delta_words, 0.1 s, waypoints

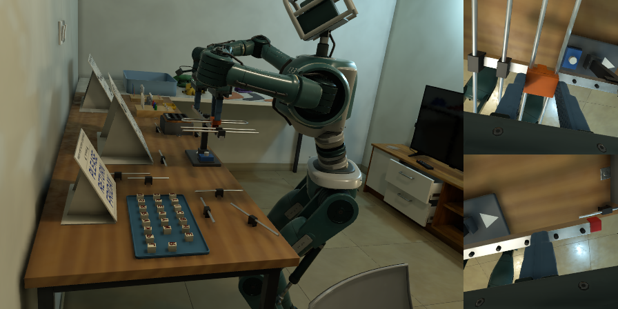R -110 333 1700, 0 100 2, -28 -2 96, 0. L -22 299 1397, 0 100 0, -28 0 96, 39. Base. Camera 509, 3 30 95, 99 -11 0

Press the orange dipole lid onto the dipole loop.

R down 2 tipaway 0 open 1 L down 10 tipaway 0 close 39 B500500500
